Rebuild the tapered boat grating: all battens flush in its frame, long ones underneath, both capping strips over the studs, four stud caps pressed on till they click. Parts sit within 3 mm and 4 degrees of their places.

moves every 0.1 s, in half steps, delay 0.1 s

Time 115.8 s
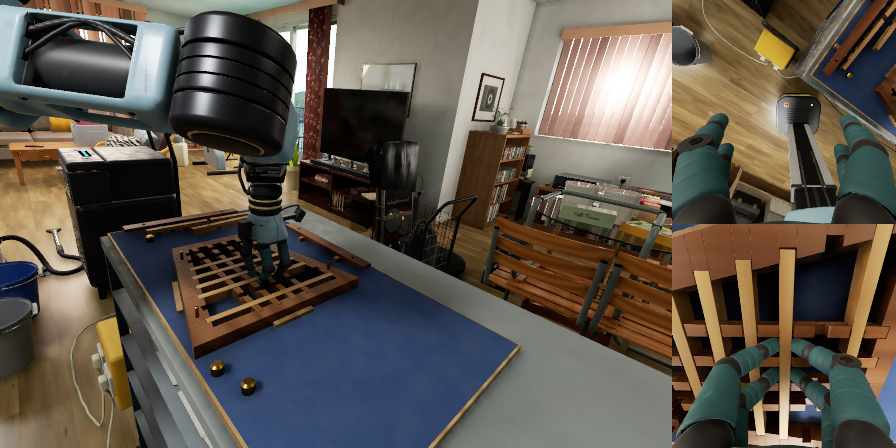C521 R472587394500600500570499428008t519489631i519514630m481513631r481488631e479503323 L339519434500600500597500475112t519566631i519434631m481434631r481566631e265477420

Rr500498499
R499496498
R499486498t500498500i500499500m500499500r500499500
R498476499t500497500i500499500m500501500r500498500
R496462501i500500501
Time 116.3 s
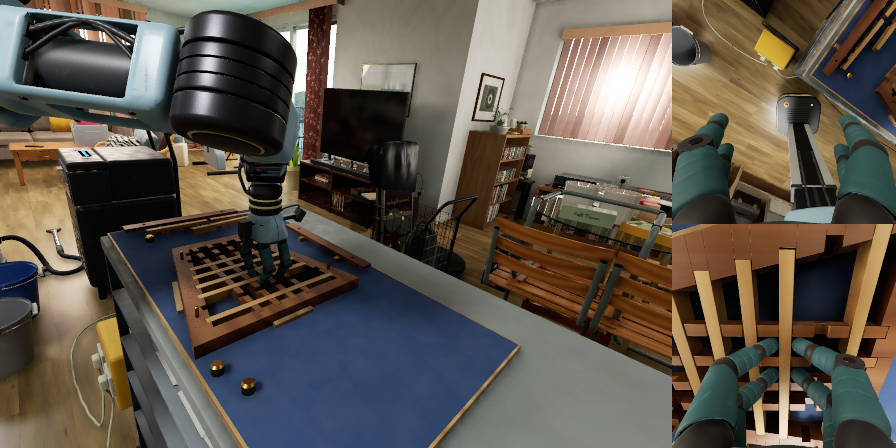C521 R472586394500600500570499428013t519487631i519516630m481515631r481486630e479503323 L339519434500600500597500475112t519566631i519434631m481434631r481566631e265477420

R492452508r500498500
R479450531
R462454558500498500500
R443468586t500499500
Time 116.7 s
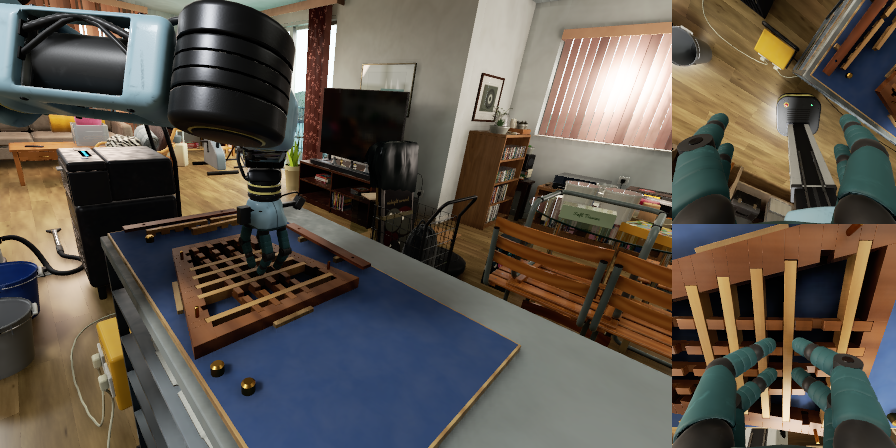C521 R471579395500600500570500428016t519484631i519516631m481516631r481484631e479502323 L339519434500600500597500475112t519566631i519434631m481434631r481566631e265477420

R432482606500496500500
R424492616e484592623
R421496621e472580630
R420498622502498499500
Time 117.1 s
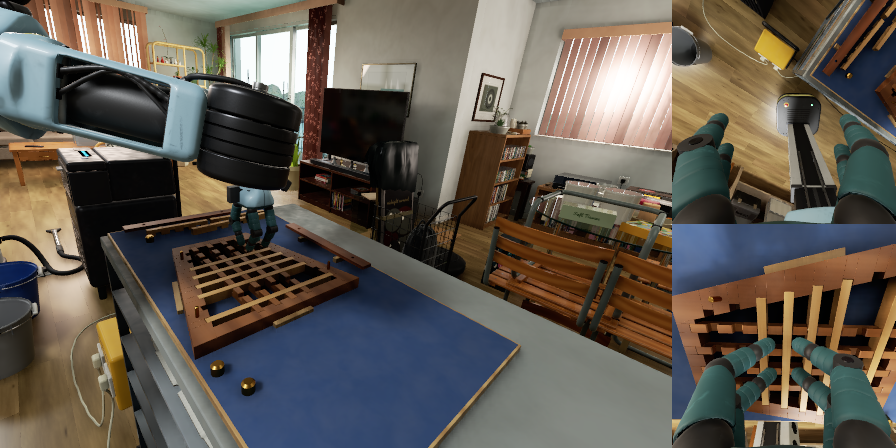C521 R461576412500600499571500429017t519483631i519516631m481516631r481484631e479515338 L339519434500600500597500475112t519566631i519434631m481434631r481566631e265477420

R420498622502496499500
R419498620
R420498622
R420498622501496498500
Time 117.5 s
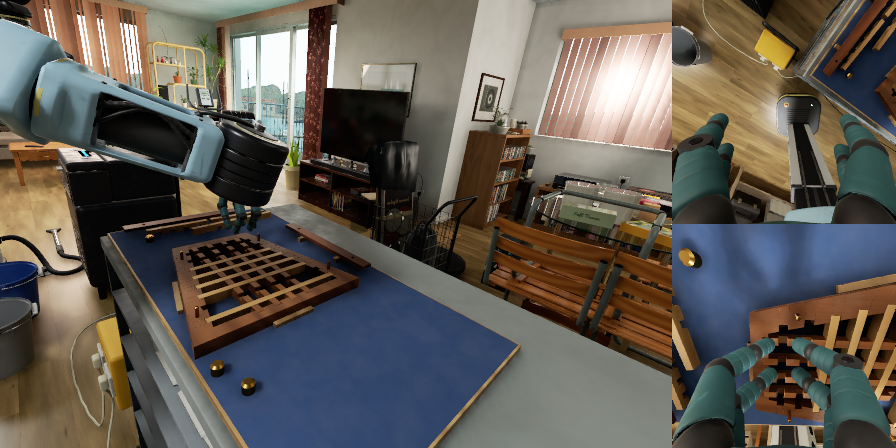C521 R446575435499600499572500430017t519483631i519516631m481516631r481484631e468526365 L339519434500600500597500475112t519566631i519434631m481434631r481566631e265477419

R421498619
R426498614504496499500
R431500604
R449502578
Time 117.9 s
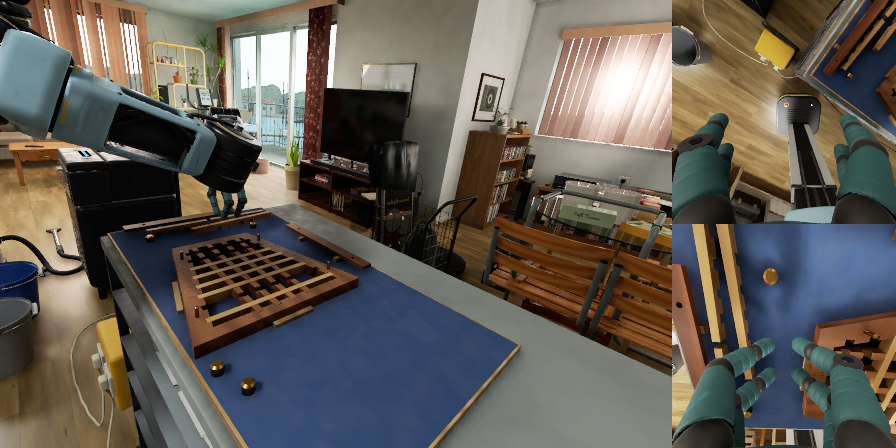C521 R433575455500600498573499432017t519483631i519516631m481516631r481484631e453526384 L339519435500600500597500475112t519566631i519434631m481434631r481566631e265477419

R468504548
R487504522
hold
hold
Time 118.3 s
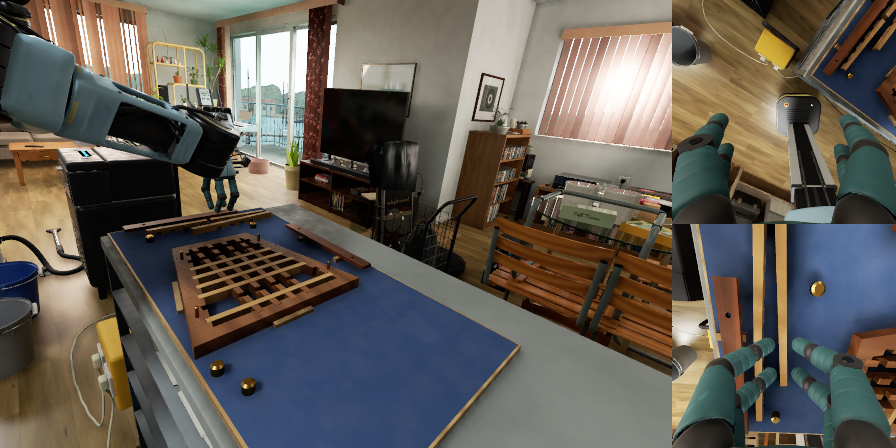C521 R428576463500600499573499432017t519483631i519516631m481516631r481484631e447524389 L339519435500600500597500475112t519566631i519434631m481434631r481566631e265477419

hold
hold
hold
hold
hold
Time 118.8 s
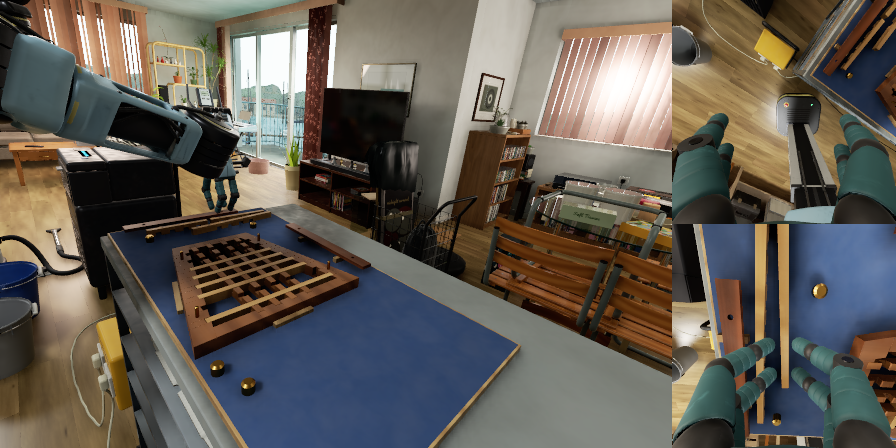C521 R428576464500600500573500432017t519483631i519516631m481516631r481484631e447524389 L339519434500600500597500475112t519566631i519434631m481434631r481566631e265477419

R501500498
hold
R501500498
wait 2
R501506496
R501514496
R499526496
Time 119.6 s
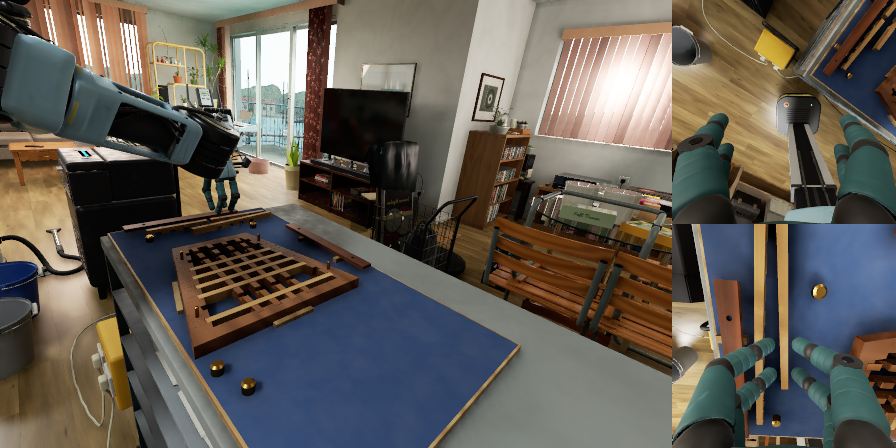C521 R428577464500600500573500432017t519483631i519516631m481516631r481484631e447525389 L339519434500600500597500475112t519566631i519434631m481434631r481566631e265477419

R499536496
R499542496
R501544496
R501538498
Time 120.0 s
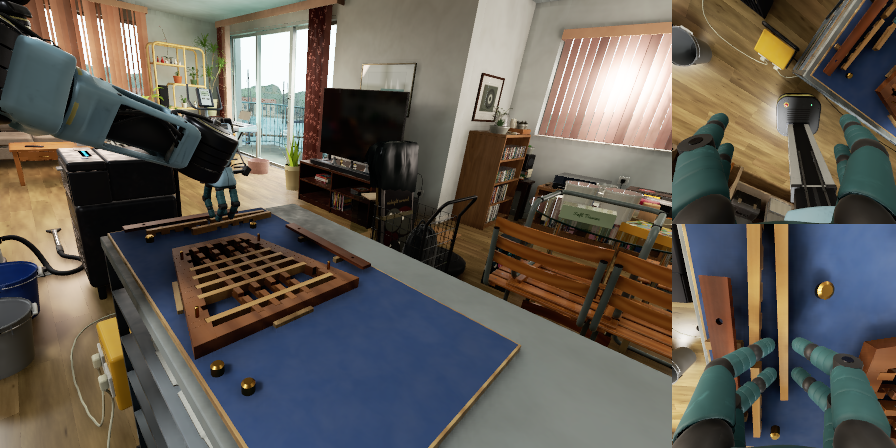C521 R428583464500600500573500432017t519483631i519516631m481516631r481484631e446526389 L339519434500600500597500475112t519566631i519434631m481434631r481566631e265477419

R501528498
R499514498
hold
hold
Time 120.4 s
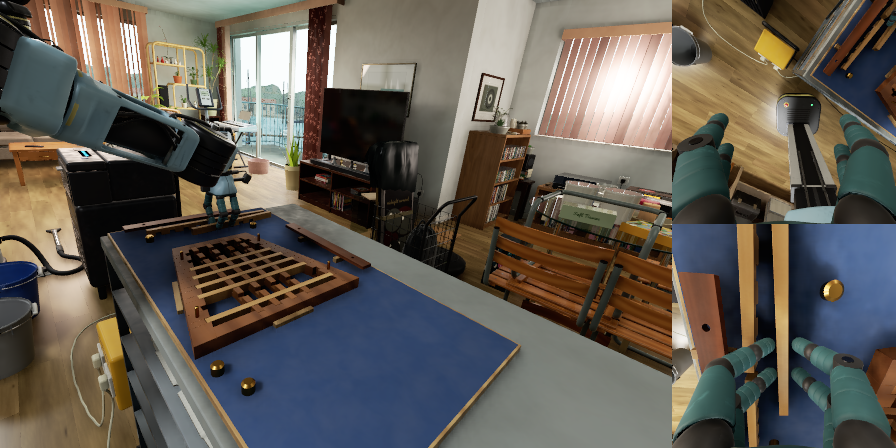C521 R428588464500600500573500432017t519483631i519516631m481516631r481484631e445528389 L339519434500600500597500475112t519566631i519434631m481434631r481566631e265477419

hold
Rt500504500i500494499m500496500r500504500
hold
Rt500504500m500496500
Rt500504500i500501500m500496500r500504500
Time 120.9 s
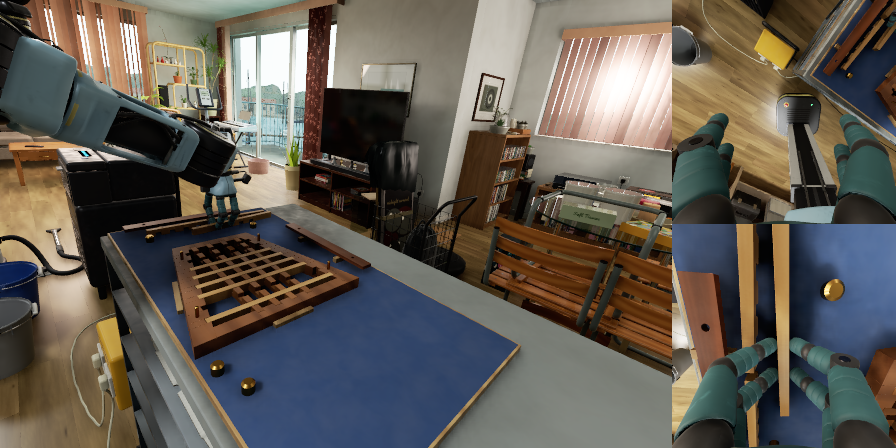C521 R428588463500600500573500432010t519486631i519512631m481513631r481486631e445528388 L339519434500600500597500475112t519566631i519434631m481434631r481566631e265477419

Rt500501500i500499500m500499500r500501500
Rt500507497i500488495m500489495r500511495
Rt500513494i500477489m500479489r500520490
Rt500517491i500472484m500473484r500527485
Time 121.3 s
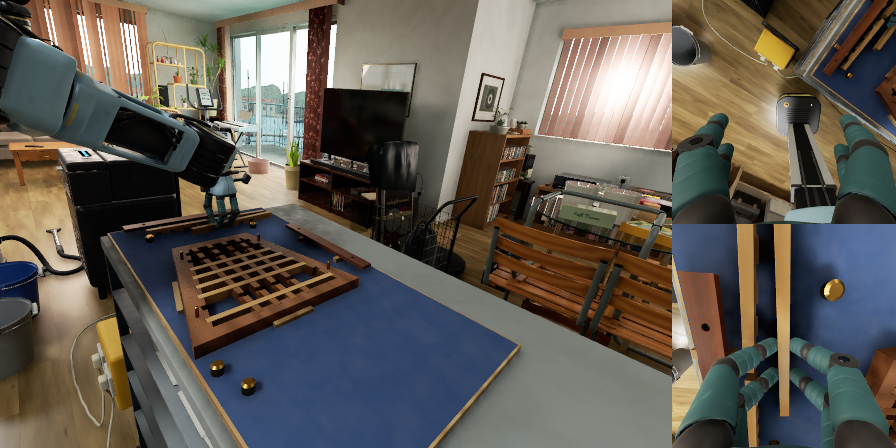C521 R428588463500600500573500432007t519488631i519512631m481512631r481488630e445528388 L339519434500600500597500475112t519566631i519434631m481434631r481566631e265477419

R499494498m500474485
R499486498
R499472496r500525486
R499456496
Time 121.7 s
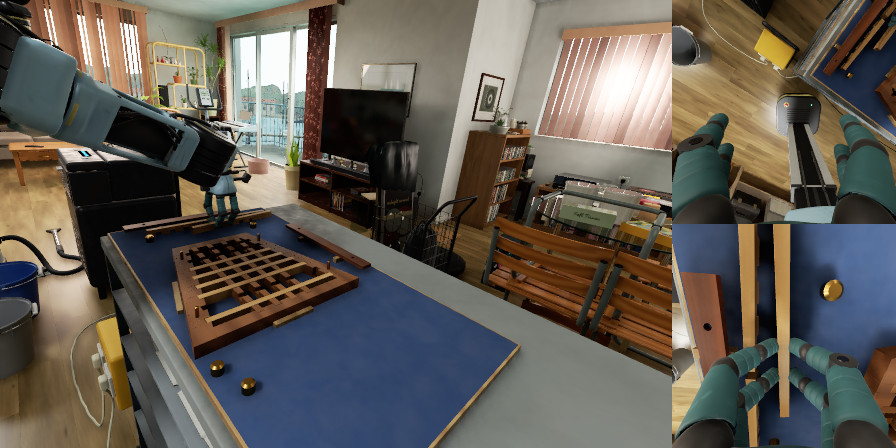C521 R428586463500600500573500432006t519489630i519511630m481511630r481489630e445528389 L339519434500600500597500475112t519566631i519434631m481434631r481566631e265477419

R492446486
R481444470
R465450449
R454464432
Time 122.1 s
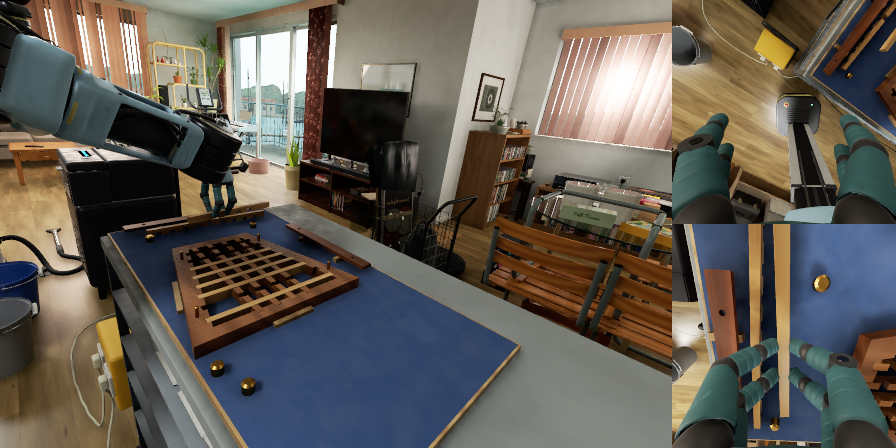C521 R426578461500600501573500432006t519489630i519511630m481511630r481489630e448526388 L339519435500600500597500475112t519566631i519434631m481434631r481566631e265477419

R454480432
R465494447
R479508468
R490522486
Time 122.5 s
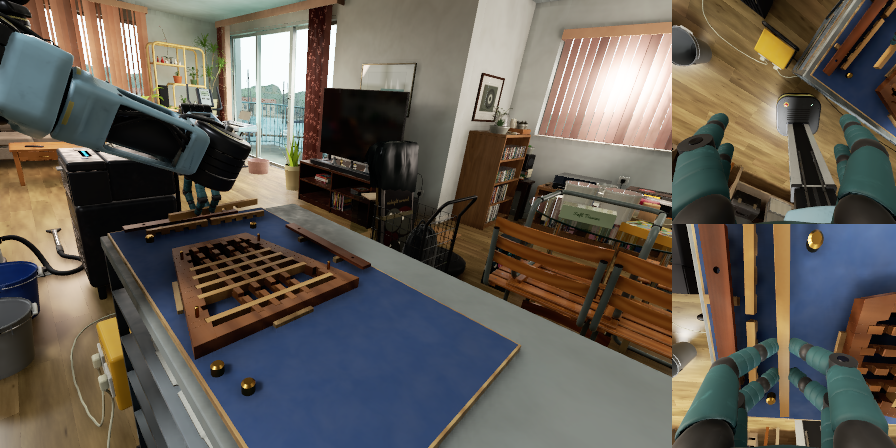C521 R419575451500600501573500432006t519489630i519511630m481511630r481489630e454528382 L339519434500600500597500475112t519566631i519434631m481434631r481566631e265477419

R496534495
R497542497
R499544496
R499544496
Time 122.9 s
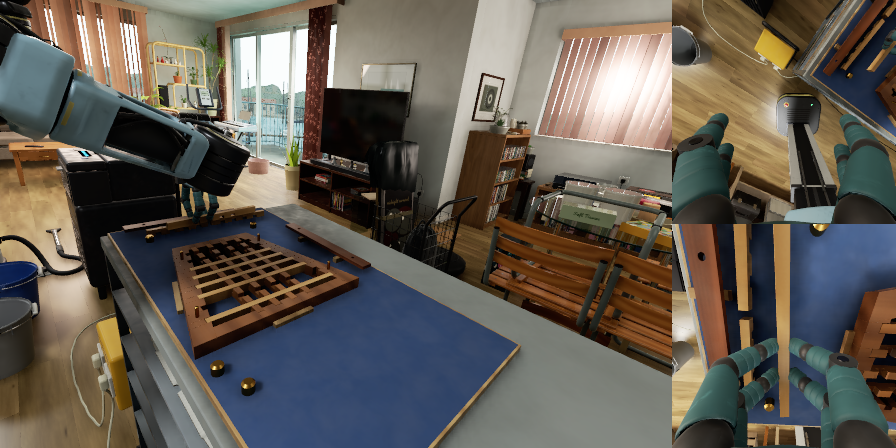C521 R419581450500600500573500432006t519489630i519511630m481511630r481489630e453530382 L339519435500600500597500475112t519566631i519434631m481434631r481566631e265477419

R501538498
R501530498
R499520498
hold
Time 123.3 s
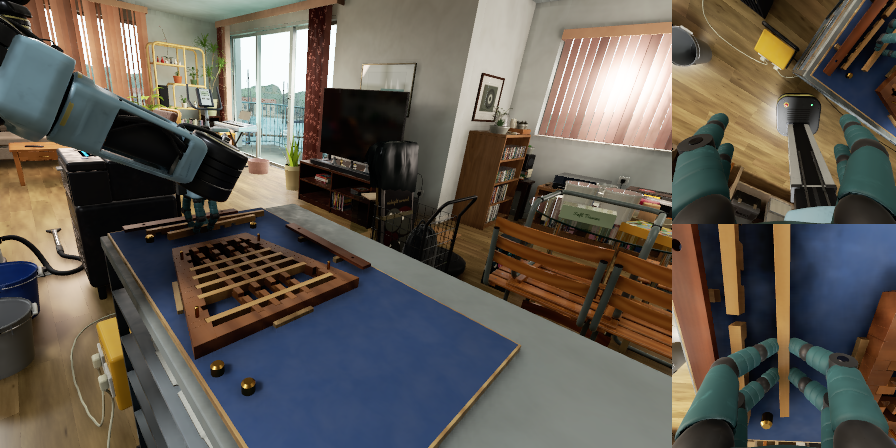C521 R419587450500600500573500432006t519489630i519511630m481511630r481489630e452532381 L339519434500600500597500475112t519566631i519434631m481434631r481566631e265477419

hold
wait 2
R501498498t500508497i500486493m500487494r500514494
R501496498t500501500i500501500m500499500r500499500
Rt500498500i500502500m500502500r500498500
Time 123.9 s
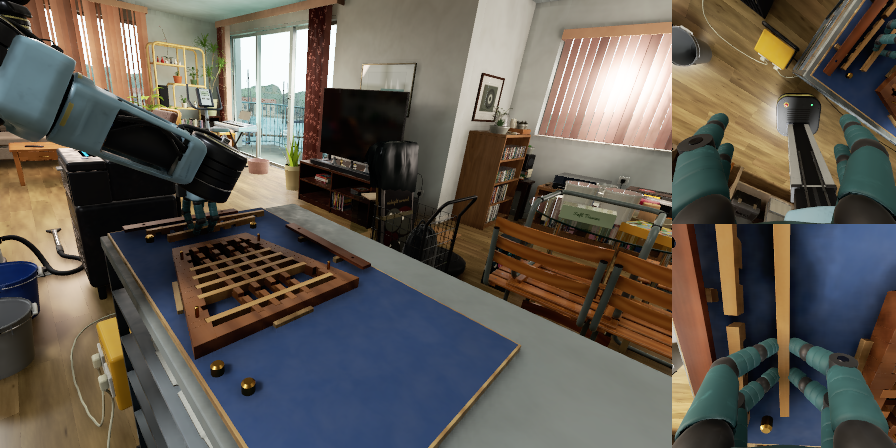C521 R419588450500600500573500432006t519488630i519511630m481511630r481489630e452532381 L339519434500600500597500475112t519566631i519434631m481434631r481566631e265477419

Rt500498500i500502500m500502500r500498500
hold
R499494498
R499486498
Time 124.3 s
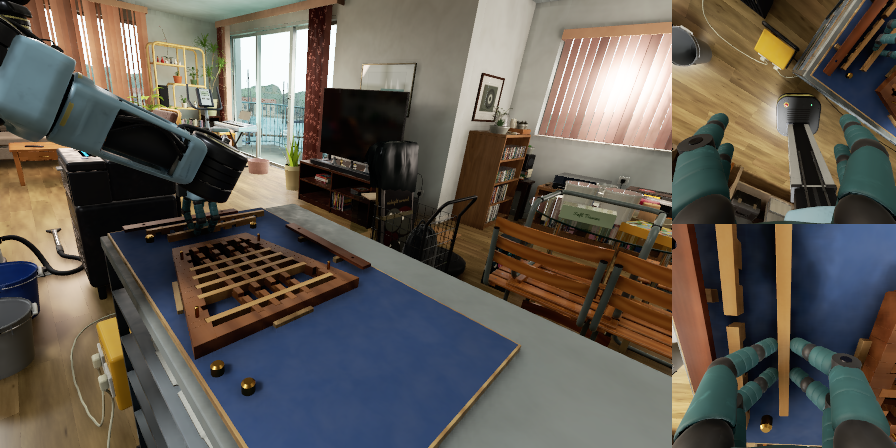C521 R419588450500600500573500432011t519486630i519514631m481514631r481486631e452532381 L339519434500600500597500475112t519566631i519434631m481434631r481566631e265477419

R499476498e497500503
R502462501
R508452506t500499500i500502500m500501500r500499500
R528446527t500498500m500502500r500498500
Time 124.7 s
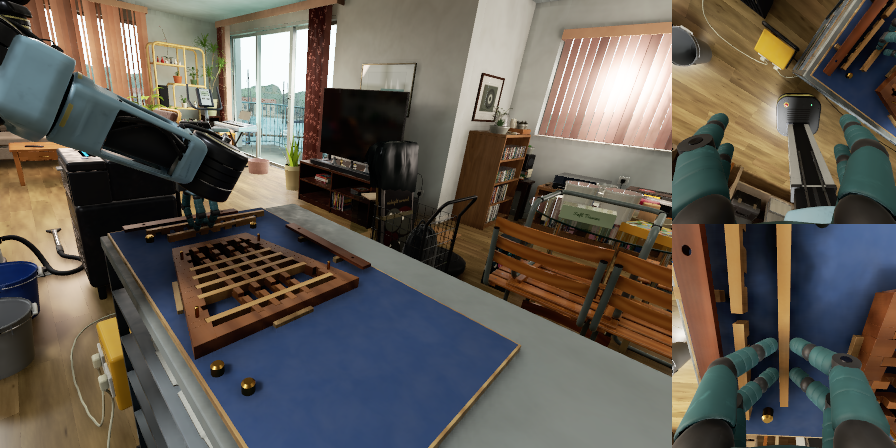C521 R419582451500600500573500432012t519486630i519514631m481514630r481486631e452531381 L339519434500600500597500475112t519566631i519434631m481434631r481566631e265477419

R549450551i500502500
R568464573
R573480577t500499501m500501501
R561494562
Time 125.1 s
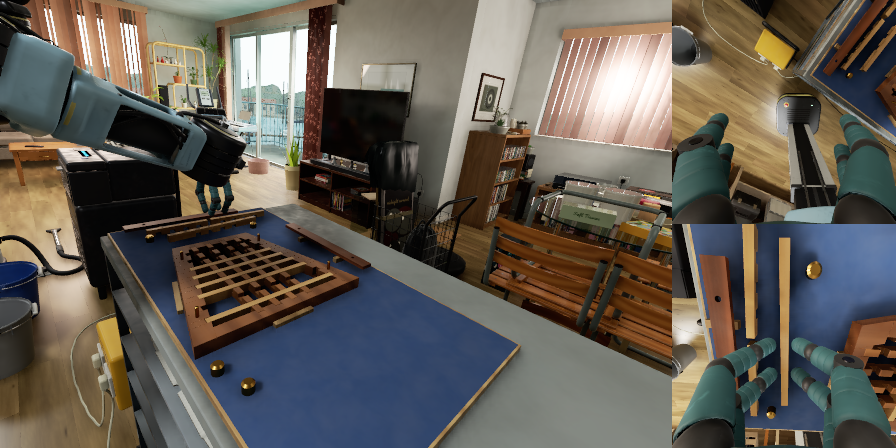C521 R427576460500600499573500432015t519484630i519516631m481516631r481484631e450527385 L339519434500600500597500475112t519566631i519434631m481434631r481566631e265477419

R540500541i500501500
R522502519r500499500
hold
hold
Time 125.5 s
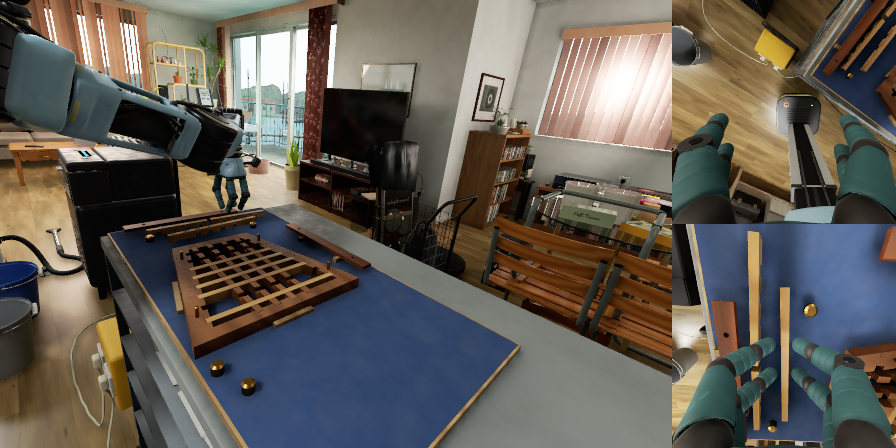C521 R434576467500600500573500432017t519483631i519517631m481516631r481484631e445522391 L339519434500600500597500475112t519566631i519434631m481434631r481566631e265477419

hold
hold
R499506496
R499514496
R499526496
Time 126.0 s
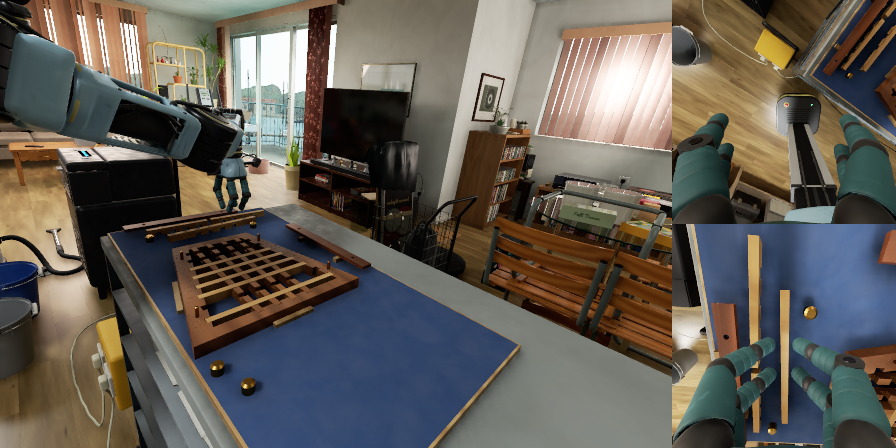C521 R434577467500600500573500432017t519483631i519517631m481516631r481483631e445522391 L339519434500600500597500475112t519566631i519434631m481434631r481566631e265477419

R501536498500502500500
R501544498
R501544498
R499538496
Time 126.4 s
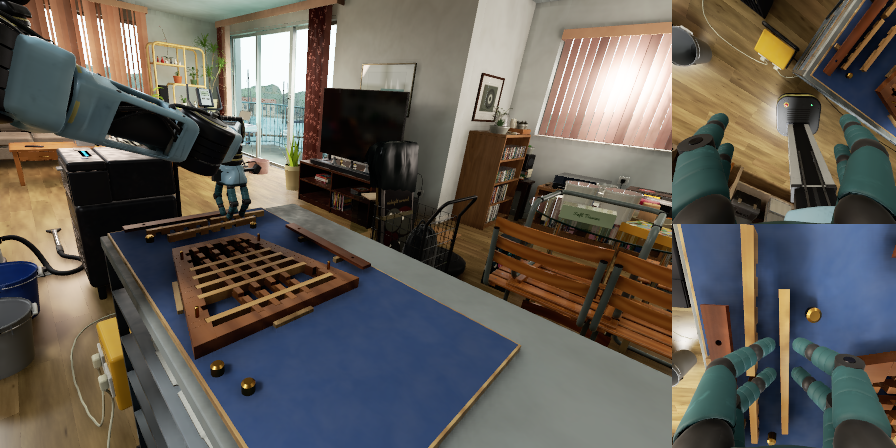C521 R434583467500600500573500432017t519483631i519517631m481516631r481483631e444525391 L339519434500600500597500475112t519566631i519434631m481434631r481566631e265477419

R499528496
R499516496
hold
hold
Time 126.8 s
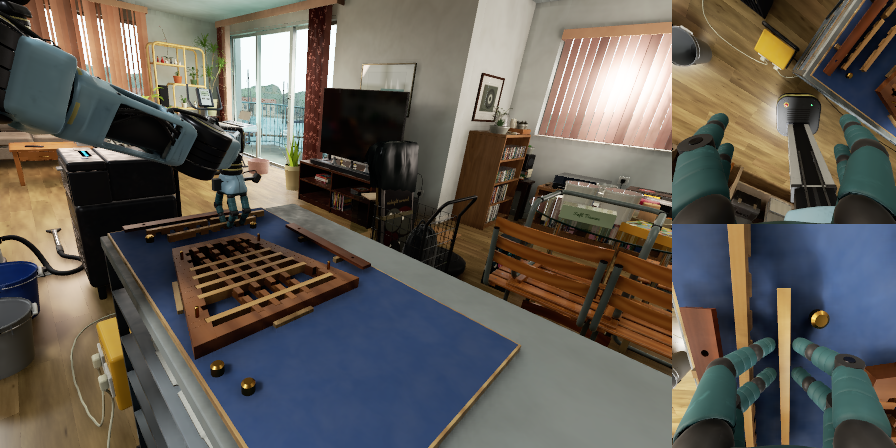C521 R434588467500600500573500431017t519483631i519517631m481516631r481483631e443526391 L339519434500600500597500475112t519566631i519434631m481434631r481566631e265477419

hold
Rt500506500i500496501m500494500r500504501
hold
Rt500506499i500495500m500494499r500504500
Rt500501500i500494500m500499500r500506500
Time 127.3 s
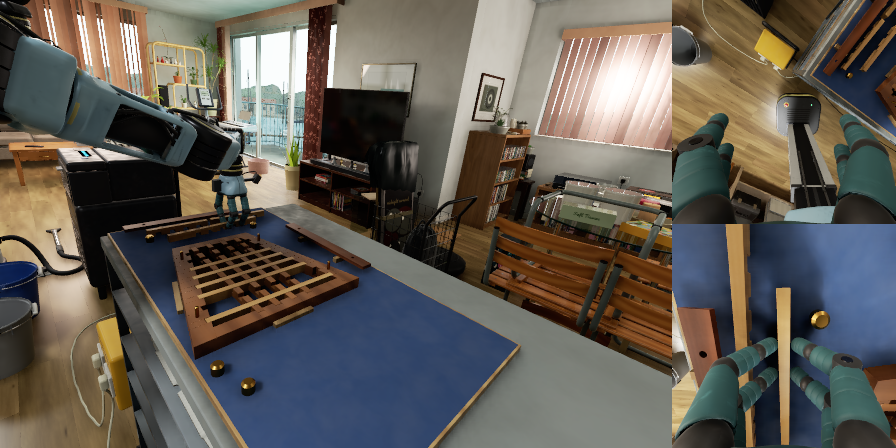C521 R434588467500600500573500431011t519487631i519514631m481513632r481486631e443526391 L339519434500600500597500475112t519566631i519434631m481434631r481566631e265477419

Rt500502499i500497499m500497499r500502499
Rt500508497i500487495m500487495r500512495
Rt500516493i500477488m500477488r500522489
Rt500520490i500471483m500471483r500528484
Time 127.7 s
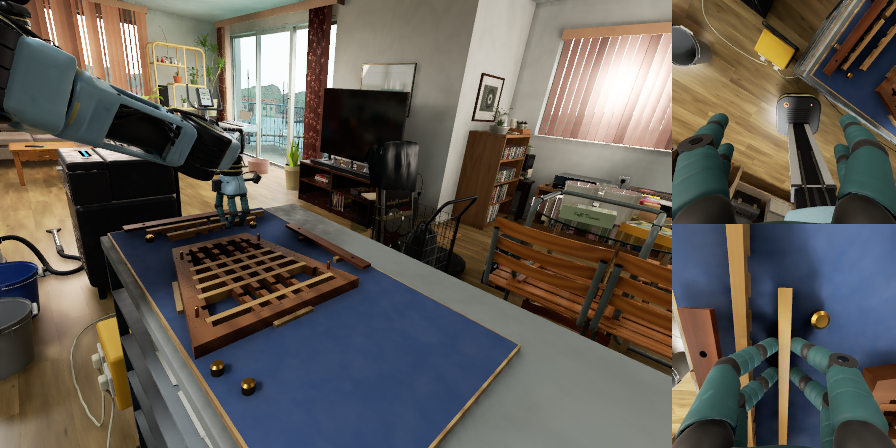C521 R434588467500600500573500431007t519489631i519512632m481511632r481488631e443526391 L339519434500600500597500475112t519566631i519434631m481434631r481566631e265477419

R499494498
R499484498
R499468496
R501454496
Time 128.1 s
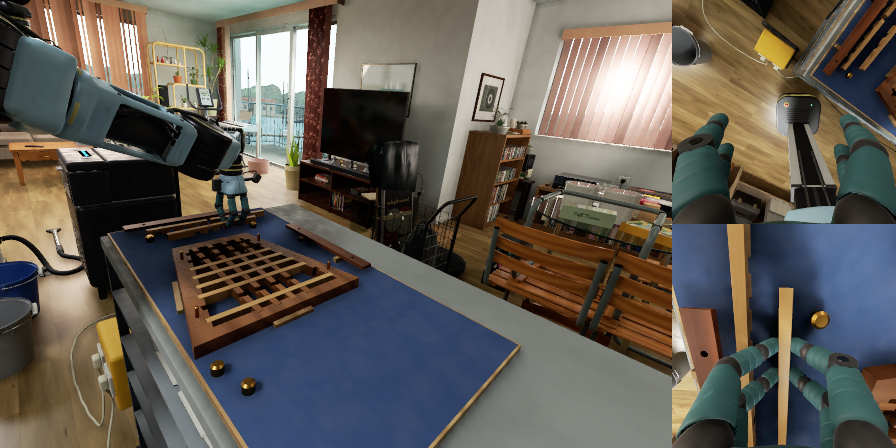C521 R434587467500600500573500431005t519490631i519512631m481511631r481489631e444525391 L339519434500600500597500475112t519566631i519434631m481434631r481566631e265477419

R508444483
R523442463
R541450437
R558466411
